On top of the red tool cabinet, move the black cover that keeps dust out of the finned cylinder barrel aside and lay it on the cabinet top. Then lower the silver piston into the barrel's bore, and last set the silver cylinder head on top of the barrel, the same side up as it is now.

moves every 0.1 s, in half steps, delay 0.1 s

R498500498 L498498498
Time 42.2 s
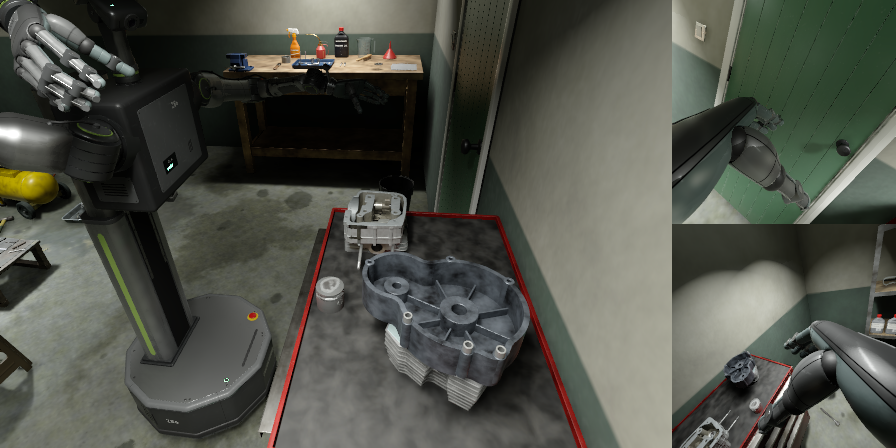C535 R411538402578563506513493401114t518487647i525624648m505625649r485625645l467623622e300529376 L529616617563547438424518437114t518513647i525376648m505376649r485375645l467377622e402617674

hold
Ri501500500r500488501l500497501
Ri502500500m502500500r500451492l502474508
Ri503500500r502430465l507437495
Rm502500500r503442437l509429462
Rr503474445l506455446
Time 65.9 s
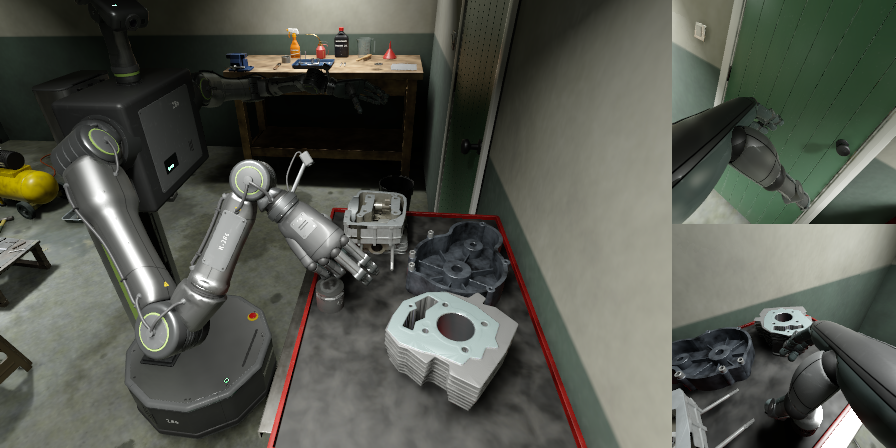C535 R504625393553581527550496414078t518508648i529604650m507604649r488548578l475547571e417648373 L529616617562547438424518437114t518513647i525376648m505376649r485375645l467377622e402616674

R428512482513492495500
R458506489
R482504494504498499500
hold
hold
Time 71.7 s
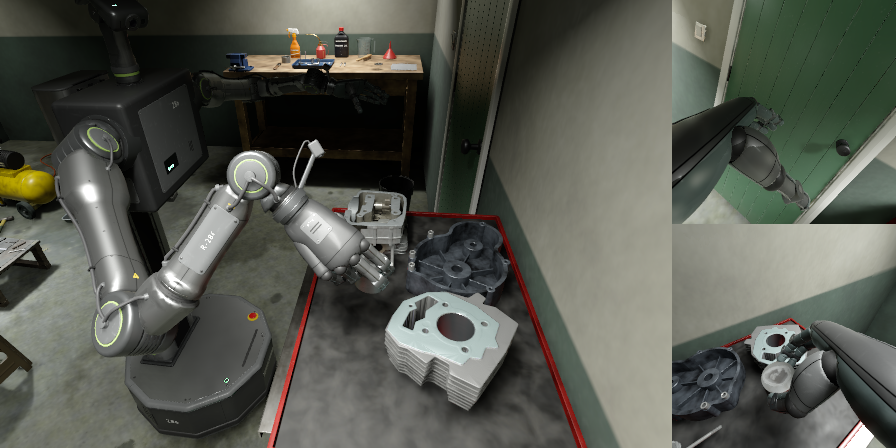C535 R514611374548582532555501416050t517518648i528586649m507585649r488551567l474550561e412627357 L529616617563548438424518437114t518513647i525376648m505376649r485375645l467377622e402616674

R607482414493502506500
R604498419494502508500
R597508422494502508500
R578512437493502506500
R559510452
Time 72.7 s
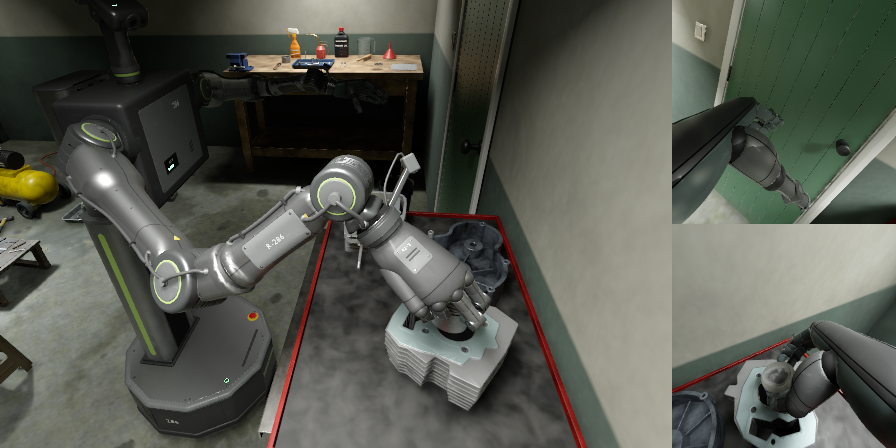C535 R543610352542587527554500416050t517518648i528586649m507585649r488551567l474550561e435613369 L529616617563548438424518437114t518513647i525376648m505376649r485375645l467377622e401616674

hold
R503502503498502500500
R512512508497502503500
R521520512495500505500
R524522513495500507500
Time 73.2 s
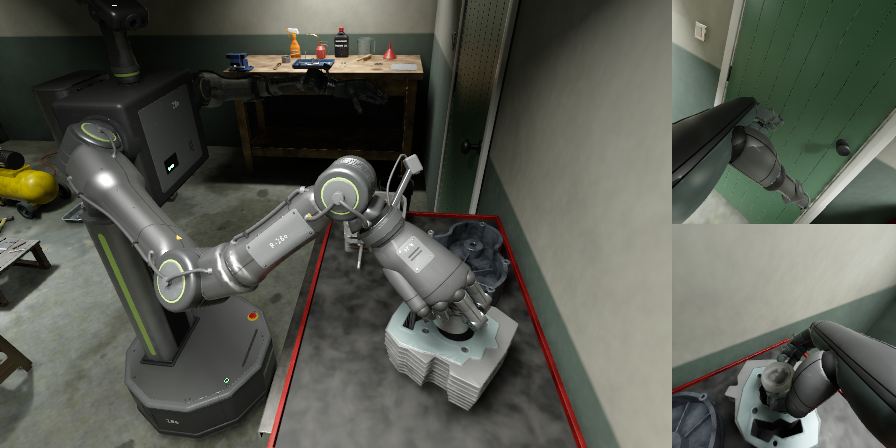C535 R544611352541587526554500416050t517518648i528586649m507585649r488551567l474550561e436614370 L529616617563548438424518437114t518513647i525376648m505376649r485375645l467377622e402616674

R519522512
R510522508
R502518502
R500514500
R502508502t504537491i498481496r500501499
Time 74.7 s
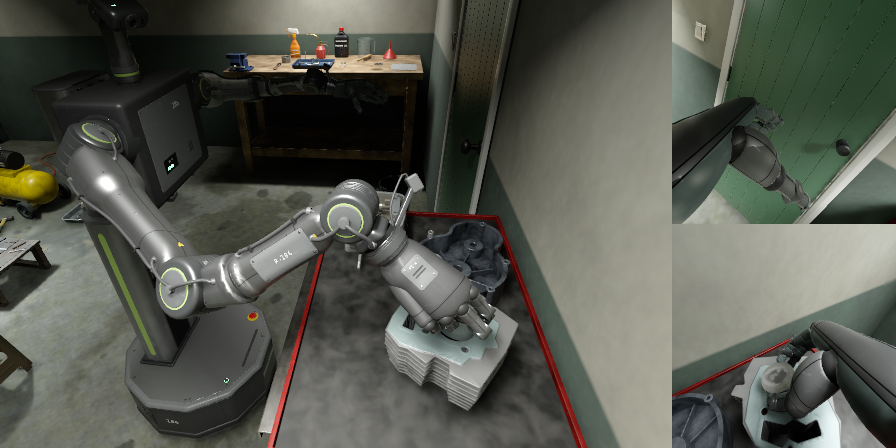C535 R547618354548582530554499416050t518517648i528585649m507584648r488552567l474550561e435620372 L529616617563547438424518437114t518513647i525376648m505376649r485375645l467377622e402616674

R488514492509500486500
R490514494506500490500
R493514495
R495514497
R498514498
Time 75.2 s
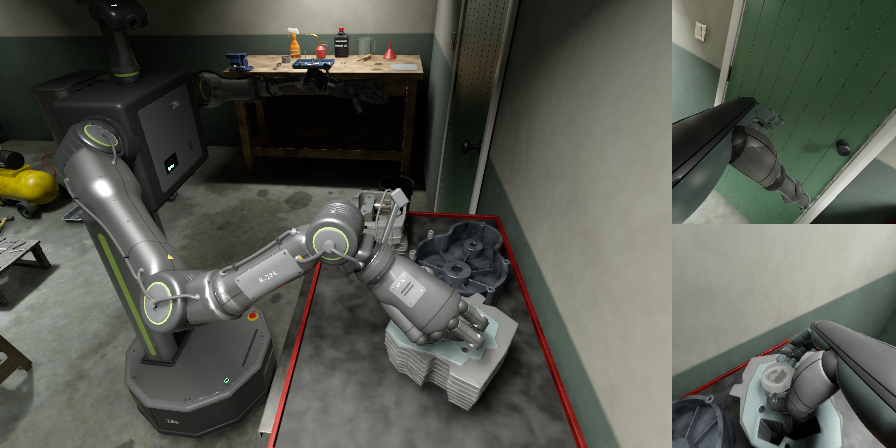C535 R546621353554577534554500416050t518517648i528585649m507584648r488552567l474550561e429624368 L529616617563547438424518437114t518513647i525376648m505376649r485375645l467377622e402616674

R498510498
Ri498482495m500484495 L496498501
hold
R500500500
hold
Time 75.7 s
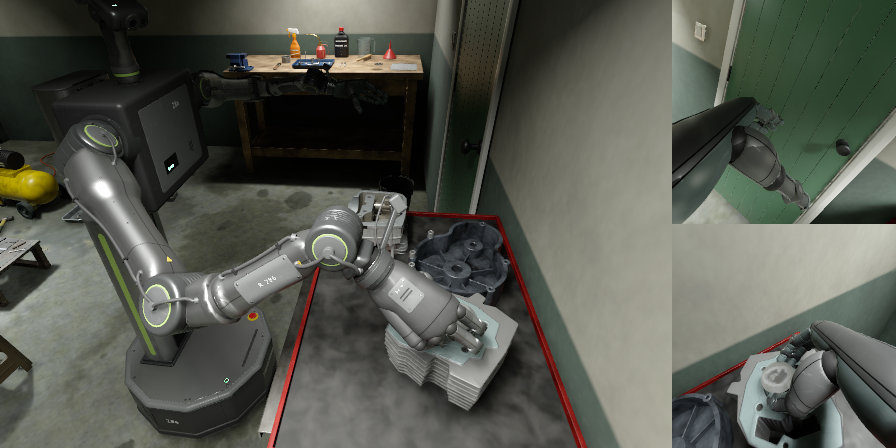C535 R546623353554577534554500416050t518517648i528585649m507584649r488552567l474550561e428626368 L529616617562547438424518437114t518513647i525376648m505376649r485375645l467377622e402616674

hold
R498498498 L498498498
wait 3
Rt502532493i498485496m500486496
Rt501514499i499494499m500494499
Rt500499500i501500500m499500500
R498498500i500501500m500501500
R498498500
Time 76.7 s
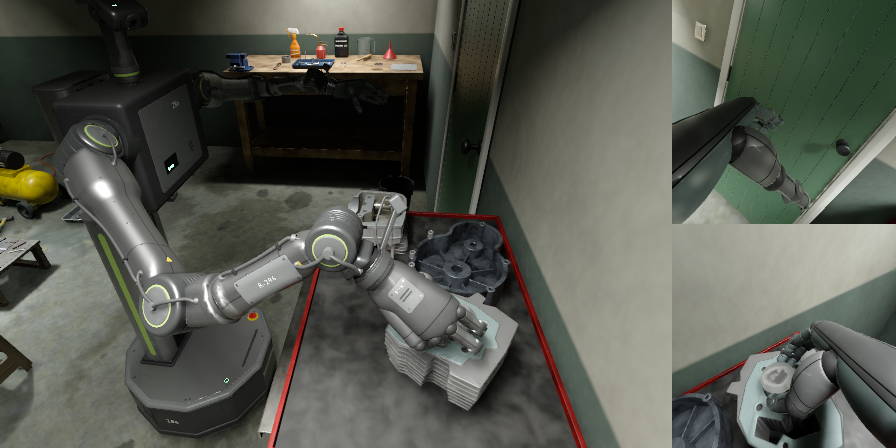C535 R546623353554577534554500416052t518515648i528586649m507585649r488552567l474550561e428626367 L529616617563548438424518437114t518513647i525376648m505376649r485375645l467377622e402616674

Rt501501500i500501500m500501500
Rt501499500i500502500m500502500
Rt501496500i500507500m500508500r500499502l500499502
Rt500497500i500508500m500510500r500497504l500498504
Rt499500500m500507500r500497508
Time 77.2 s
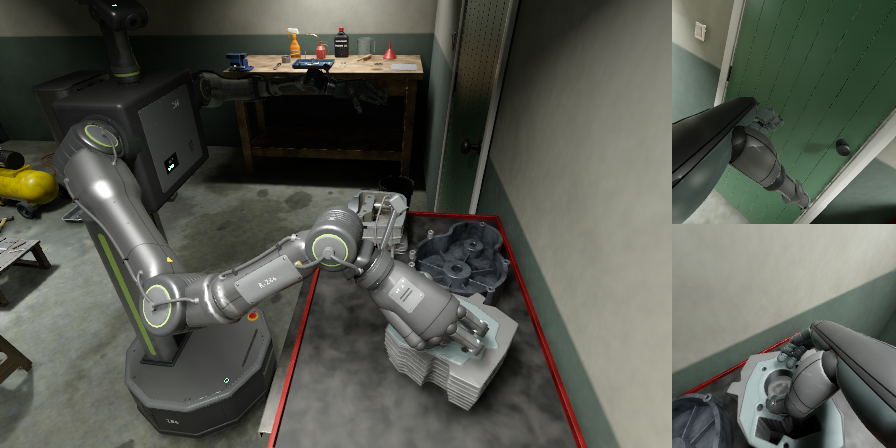C535 R546623353554577534554499416058t518513648i528590649m507589649r488551567l474549561e428626368 L529617617563548438424518437114t518513647i525376648m505376649r485375645l467377622e402616674

R498496498t499503500r500500505l501498506
R498478498r500500503l501500504
R496456501t500502500r500500502l500500504
R491434523496496499500r500500502l500500502
R483426551491490498500t500501500i500499500m501499500r500499504l501499503
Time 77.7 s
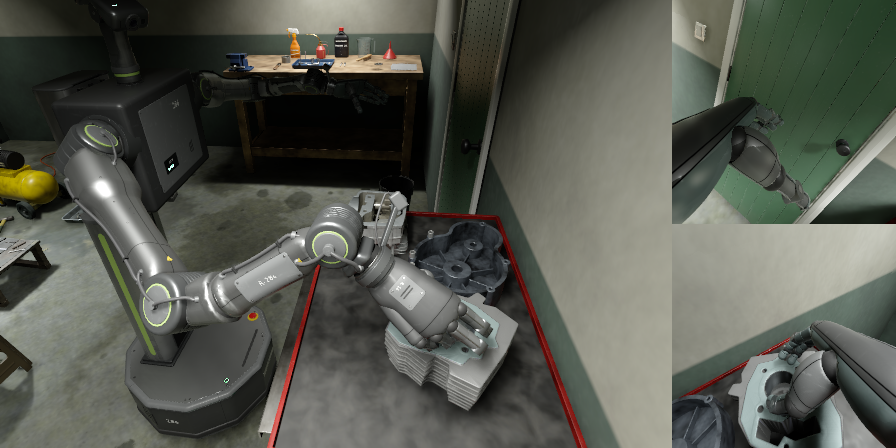C535 R546621353554577534554500416063t518514648i529595649m507596649r488549575l474547568e428625367 L529617617562548438424518437114t518513647i525376648m505376649r485375645l467377622e402616674

R472442584485482495500t500504500i500495500m501496500
R463466609478478495500t500508500m500495500
R459488624476474495500t500505500i500495500m500495500
R459496633476474493500t500504500i500495500m500495500
R457500635476472493500t500504500m500496500
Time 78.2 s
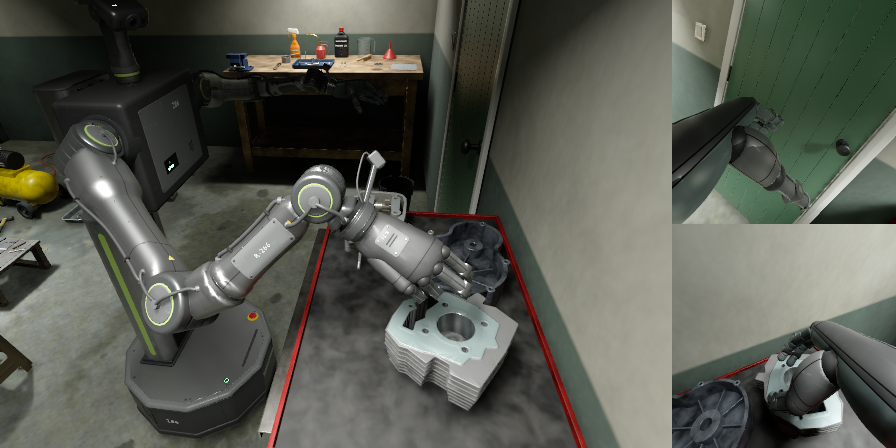C535 R540610370553579531562488423052t518521648i529591649m507591649r488548578l475546571e428627369 L529617617562548438424518437114t518513647i525376648m505376649r485375645l467377622e402616674

R457502635474472494500t500499500i500499500m499500500
R455504635474472496500t500506499i499496499m500497499r500500499l500500499
R455504634474472496500t500501500i500499500m500499500r500500501l500501500
R455506634476472495500t500503500i500498500r500500501
R457508633476472495500t500500501i500501500r500500501
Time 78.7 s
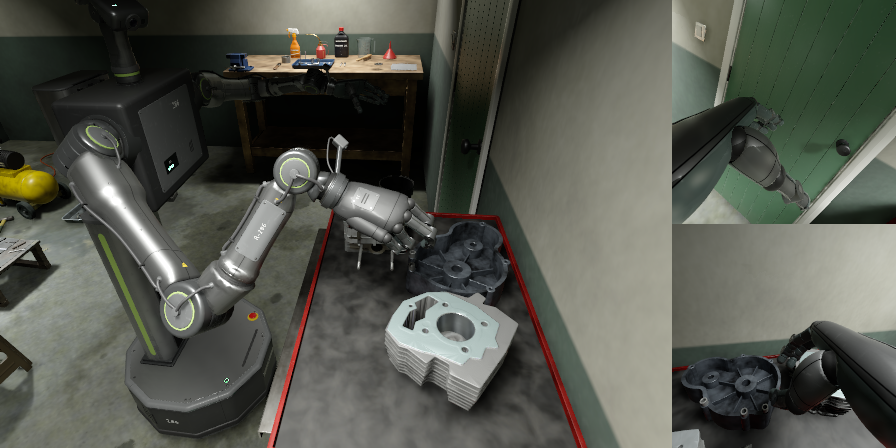C535 R532611397552582525574472439043t518525648i528585649m507586648r488548578l475546571e430639378 L529617617563547438424518437114t518513647i525376648m505376649r485375645l467377622e402616674

R457510635476472493500t500501500
R457510635474472494500l500499500
R455510634474472494500
R454510632474474496500
R457510625476476495500t500499500
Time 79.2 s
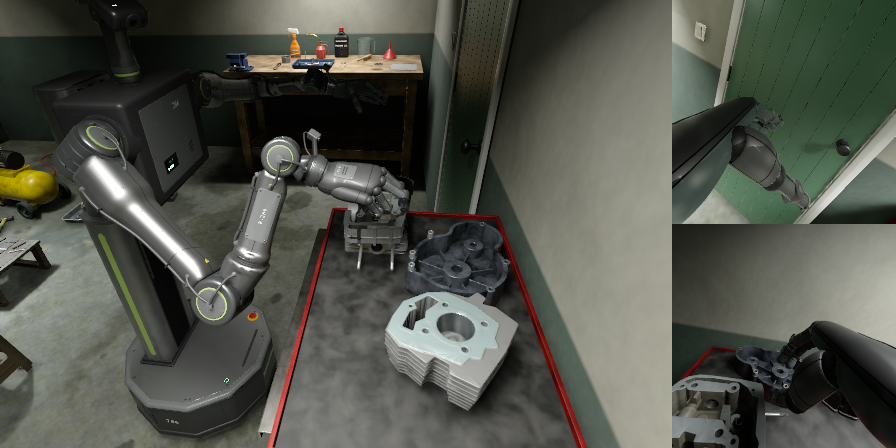C535 R523613425551584520582459461043t518526648i528586649m507587649r488548579l474546571e435652399 L529617617562548438424518437114t518513647i525376648m505376649r485375645l467377622e402616674

R461510616478476495500
R468508594483480496500
R475506571487484497500
R483504543
hold
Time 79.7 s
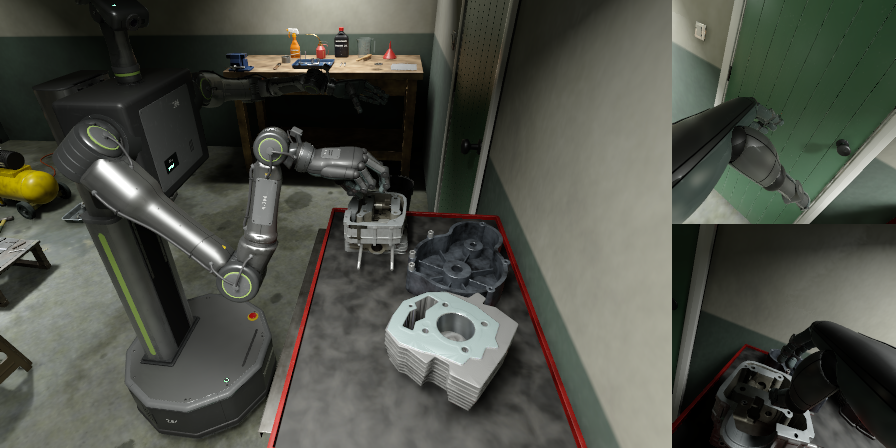C535 R516615448552584515585451481044t518525648i528586649m507587649r488548579l474546571e437661425 L529617617563547438424518437114t518513647i525376648m505376649r485375645l467377622e402616674

hold
hold
R494518501500498500500
R493536504500496502500
R491550506
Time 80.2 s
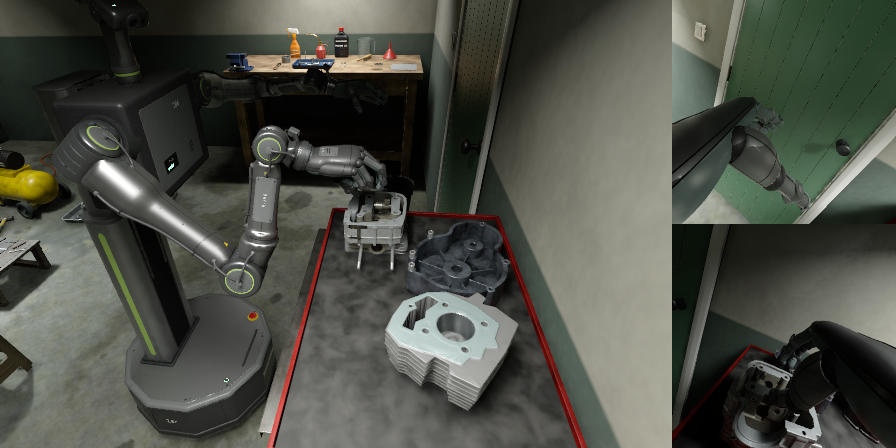C535 R515616451552584515585451484044t518525648i528586649m507587649r488548579l474546571e437662429 L529617617562547438424518437114t518513647i525376648m505376649r485375645l467377622e402616674

R495550503
R496550501
R498546498
R498538498
R500530498
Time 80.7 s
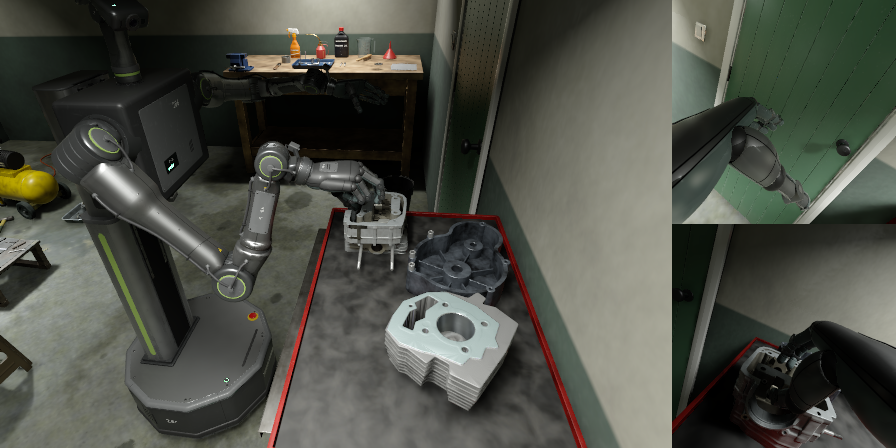C535 R514627452551585516586452485044t518525648i528586649m507587649r488548579l474546571e429670433 L529617617562547438424518437114t518513647i525376648m505376649r485375645l467377622e402616674

R503522497
R505518497
R505512497
hold
hold
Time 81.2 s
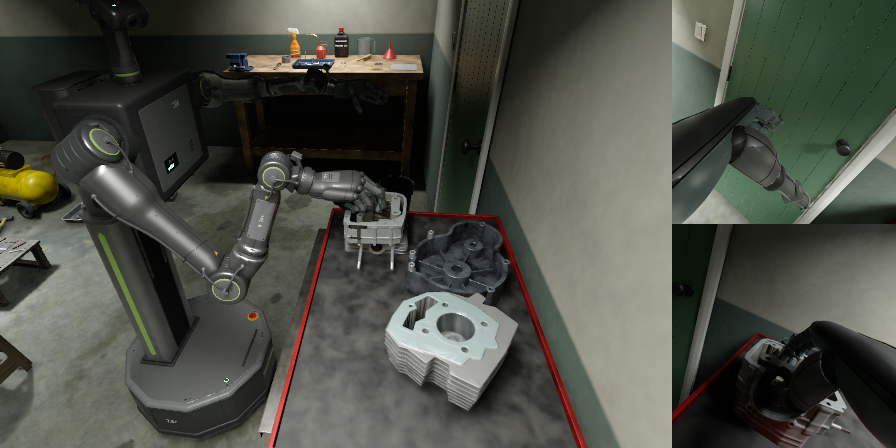C535 R515632452550585516586452485044t518525648i528586649m507587649r488548579l474546571e425673435 L529617617562547438424518437114t518513647i525376648m505376649r485375645l467377622e402616674

R498498498
Rt500502500i500499500m500499500
Rt500506500i500496500m500495500
hold
Rt500505500i500496500m500495500
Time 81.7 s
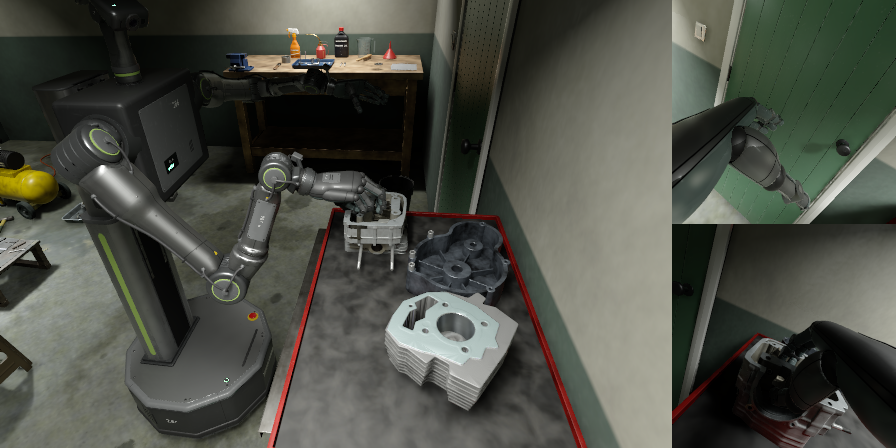C535 R515632452551585516586452485040t518527648i528585649m507585649r488548579l474546571e425673435 L529617617563547438424518437114t518513647i525376648m505376649r485375645l467377622e402616674

Rt500504500i500495500m500495500
Rt500504500m500495500
Rt500504500i500495500m500495500
Rt500504500i500494500m500495500
Rt500504500i500494500m500495500
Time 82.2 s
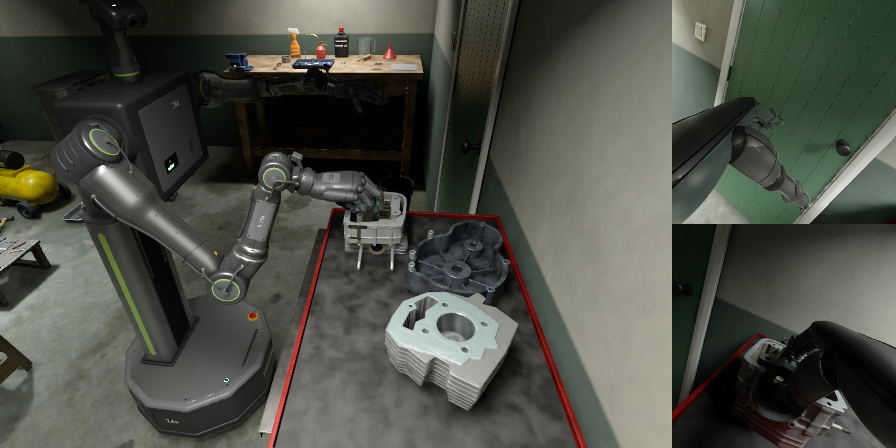C535 R515632451551585516586451485026t518534648i528580649m507577649r488548579l474546571e425673435 L529617617562547438424518437114t518513647i525376648m505376649r485375645l467377622e402616674

Rt500504500i500497500m500501500
Rt500504500i500499500
Rt500505500i500499499m500501499
Rt499505500
Rt499505500
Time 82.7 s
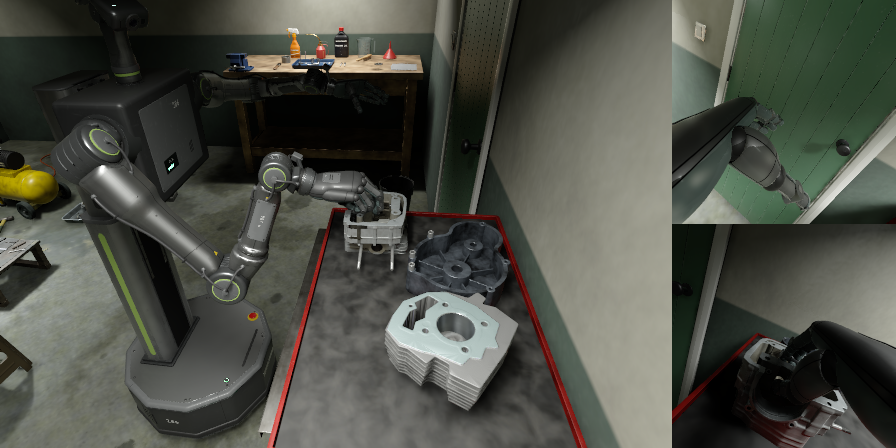C535 R515632451551585516586451484019t518541648i528579650m507577649r488548579l474546571e425673435 L529617617562547438424518437114t518513647i525376648m505376649r485375645l467377622e402616674

Rt500504500
Rt500505500i501499500
Rt501511496i500493498m500495498r500500498l501501499
Rt502523490i499487496m500489496r500500496l501501497
Rt504532484i498481494m499484493
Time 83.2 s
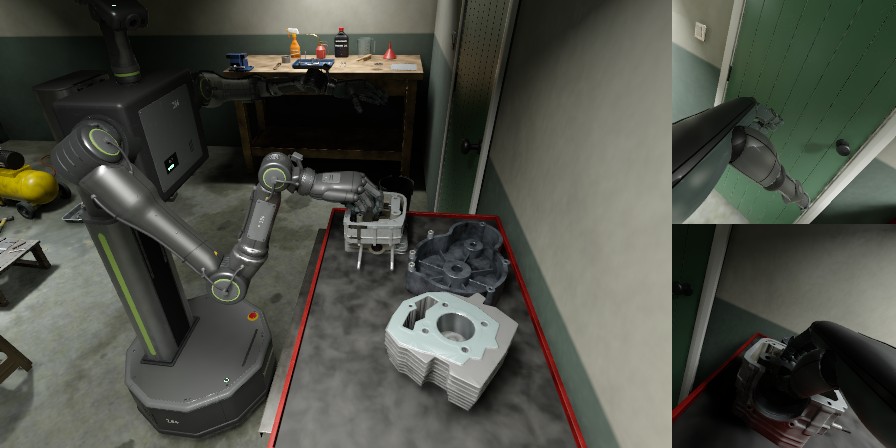C535 R515632451551585516586452484012t518547648i528578649m508576649r488548578l475547570e425673435 L529617617562547438424518437114t518513647i525376648m505376649r485375645l467377622e402616674

Rt503530486r500500496l501500497
Rt503529486r500500497l501501497
Rr500500497
Rr500500497l500500497
Rr500501497l500500497
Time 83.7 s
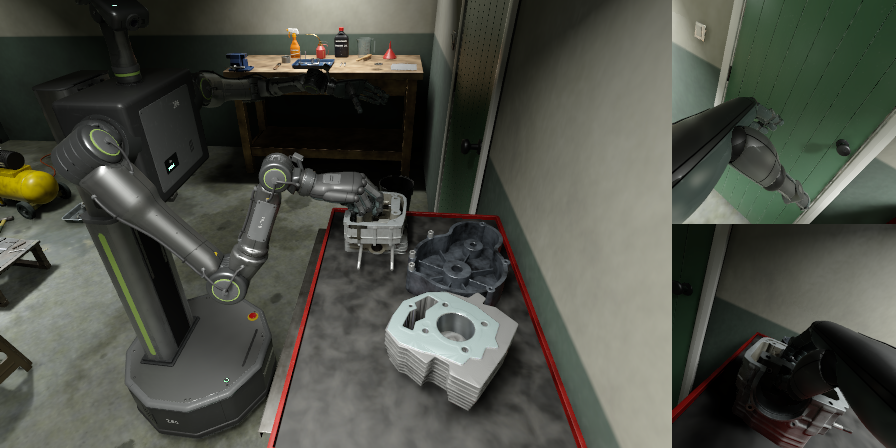C535 R515633451551585516586452484009t519549647i528576649m507574648r488548573l475548566e425673435 L529617617562548438424518437114t518513647i525376648m505376649r485375645l467377622e402616674

hold
R496494499497498495500r500501497l500501497
R496492499495498489500
R496490501493498477500r500501497
R496486501492500467500l500501499
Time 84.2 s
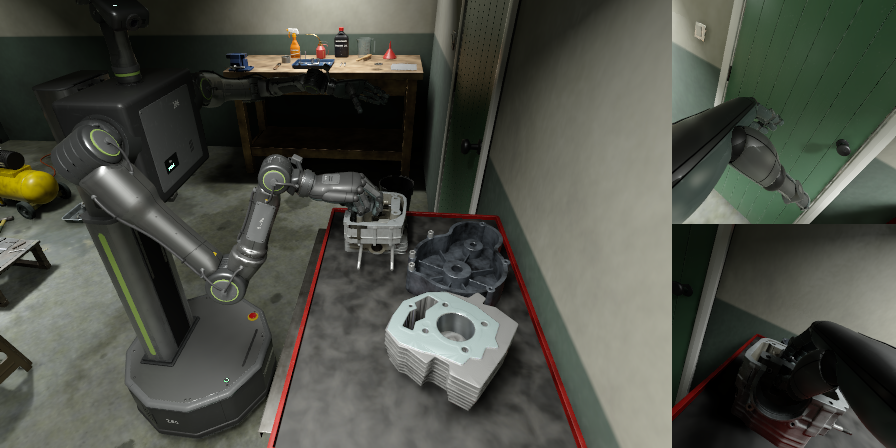C535 R515633451553583514584448486009t519548647i528576649m507574648r489549568l474549561e424674436 L529617617562548438424518437114t518513647i525376648m505376649r485375645l467377622e402616674

R496484501491500459500
R496480499489500453500m500488495r499502499
R494474501487498452500
R494466499487498452500t503530486i499488496m500492496
R495440495491500459500
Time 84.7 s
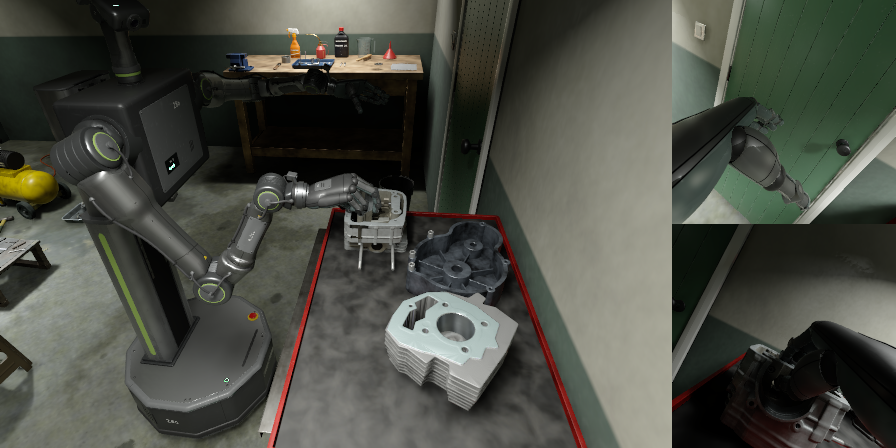C535 R517631451574566509567426491005t520548647i527573648m507568646r488551566l474550560e411683444 L529617617562548438424518437114t518513647i525376648m505376649r485375645l467377622e402616674

R498404482t500530486m499496498
R498366464t501530486m499494497
R497354441
R500358420
R504376403501502496500t502531485m500494496
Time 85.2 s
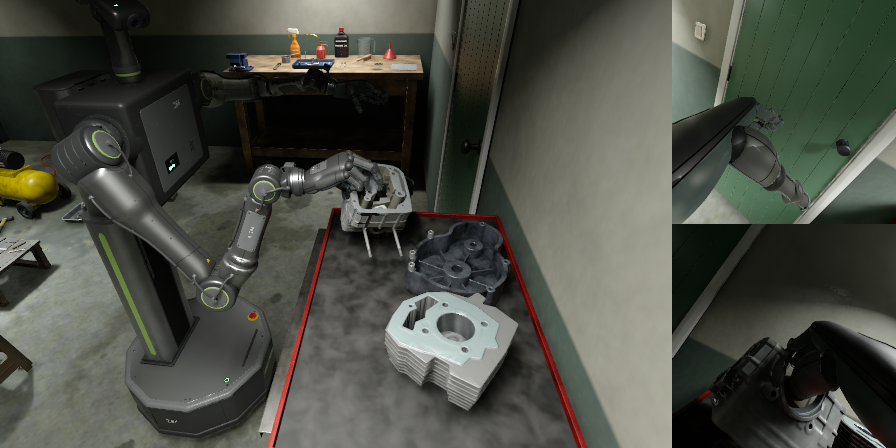C535 R518611445583556507556418493002t520547647i527568647m507566646r488551566l474550561e417679434 L529617617562547438424518437114t518513647i525376648m505376649r485375645l467377622e402616674

R512394391
R520414381501504496500 L494496501
R526438373m500496498
R531460366
R534476363
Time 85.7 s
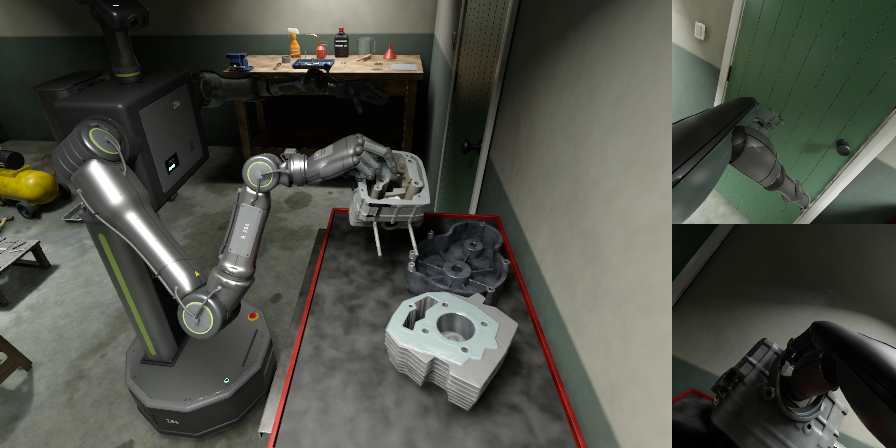C535 R524594422583555506555417492002t519546647i527568647m507565645r488551566l474550561e426659395 L529617617562548438424518437114t518513647i525376648m505376649r485375645l467377622e401616674

R536486360502502498500
R538488360502504498500
R536488360
R536486362
R536486362501504496500
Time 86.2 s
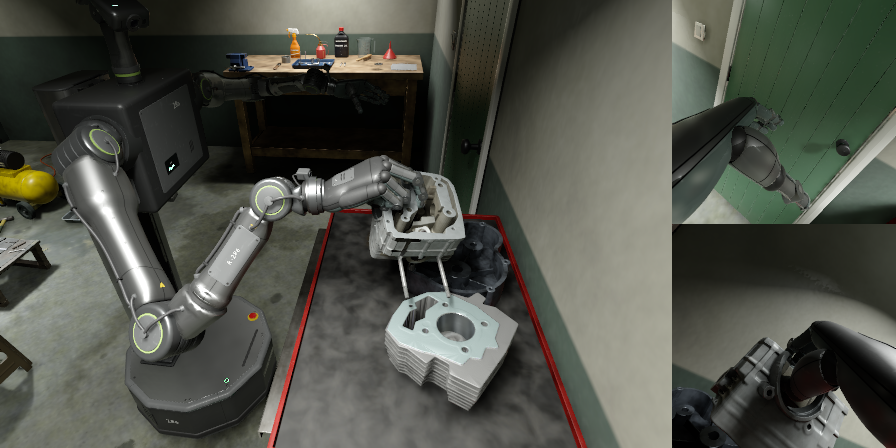C535 R533594393583555506556417490003t520546647i527568647m507565645r488551566l474550561e416645370 L529617617562548438424518437114t518513647i525376648m505376649r485375645l467377622e401616674

R535486369
R533486377
R526486400
R517486424
R508486453
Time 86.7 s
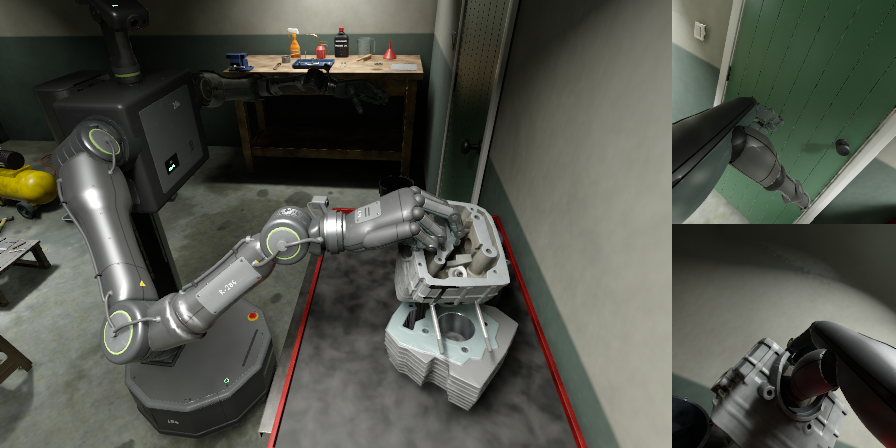C535 R542594367583555505555417489003t519546647i527568647m507565645r488551566l474550561e411634360 L529616616562548438424518437114t518513647i525376648m505376649r485375645l467377622e401616674

R501486479
R497486495500502498500
R495484503
hold
hold
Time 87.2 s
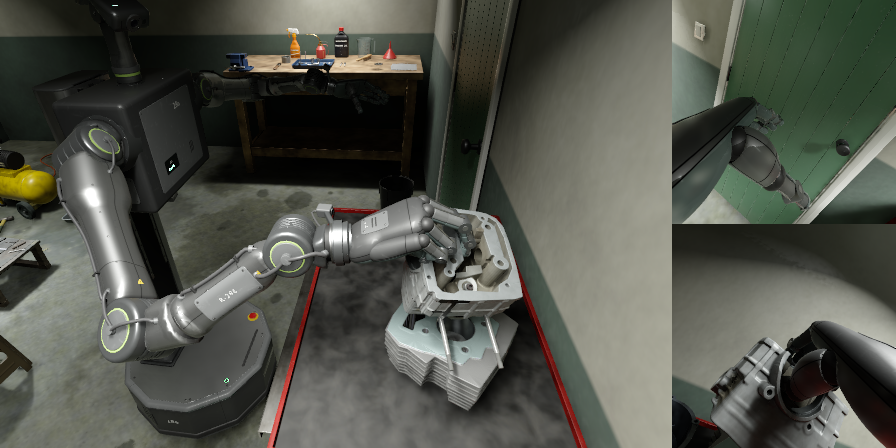C535 R543594362584555505555417488003t519546647i527568647m507565645r488551566l474550561e412632359 L529617616562548438424518437114t518513647i525376648m505376649r485375645l467377622e401615674

hold
hold
R491486506
R490484509
hold
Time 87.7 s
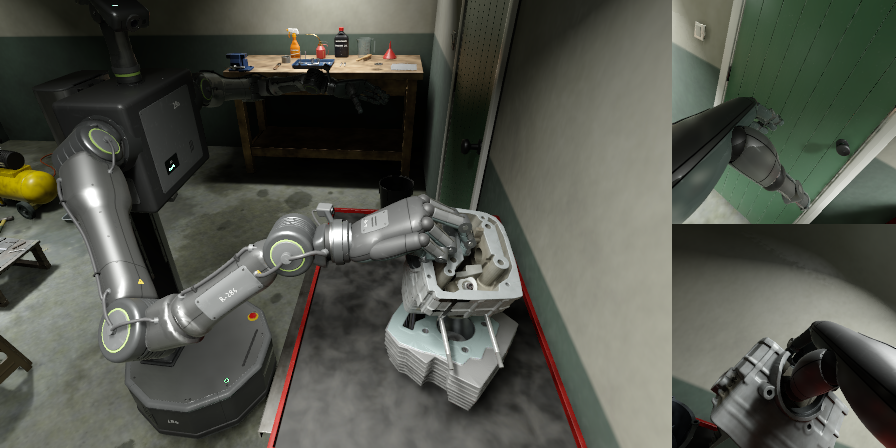C535 R543594362584555504555417488003t519546647i527568647m507565645r488551566l474550561e412632359 L529617616562548438424518437114t518513647i525376648m505376649r485375645l467377622e401615674

hold
R491484504
hold
hold
R497496488
R502506475499500496500
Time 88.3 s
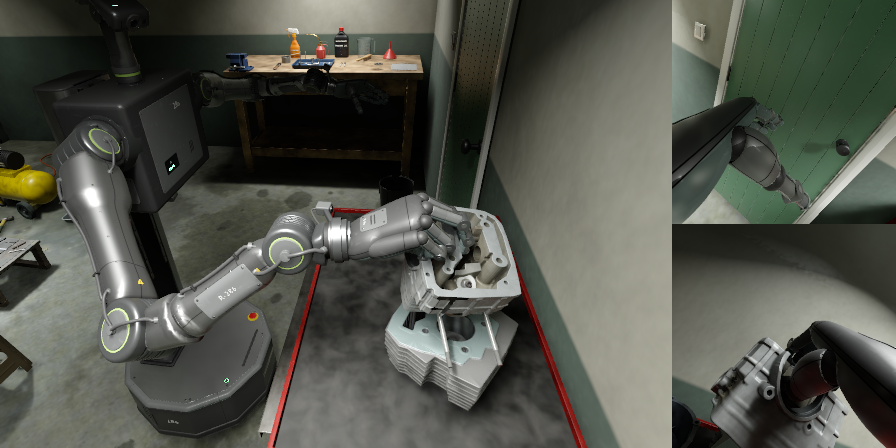C535 R543593363584555504555417488003t519546647i527568647m507565645r488551566l474550561e412632359 L529617616562548438424518437114t518513647i525376648m505376649r485375645l467377622e401615674

R506514466
R505516466
R501516479
R494514493
R491510506
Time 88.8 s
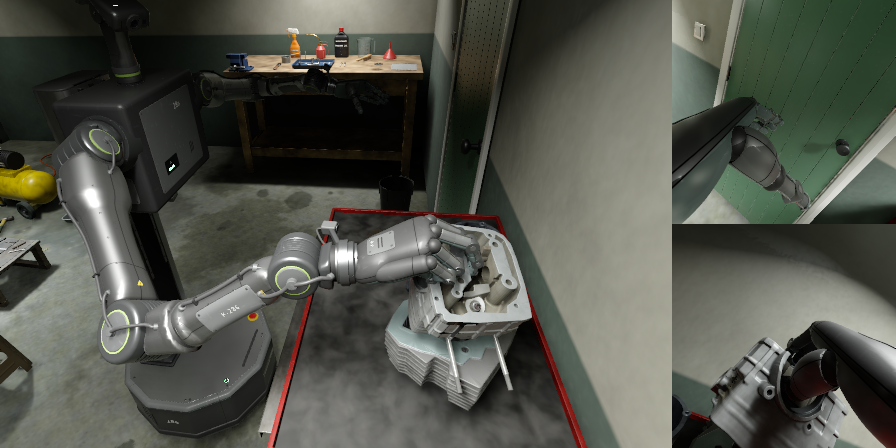C535 R545599356584554504554417489003t519546647i527568647m507565645r488551566l474550561e411633359 L529617616562548438424518437114t518513647i525376648m505376649r485375645l467377622e401616674

R487508515
R486504520
R486504522
R486506522
R488510521
